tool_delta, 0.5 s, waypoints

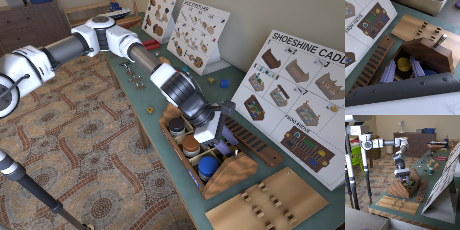R 123 432 339, 60 77 -21, -33 0 -94, 40. Base. Camera 514, -6 66 75, 100 9 0

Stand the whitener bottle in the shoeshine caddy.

R509500451501500501500 B500500500
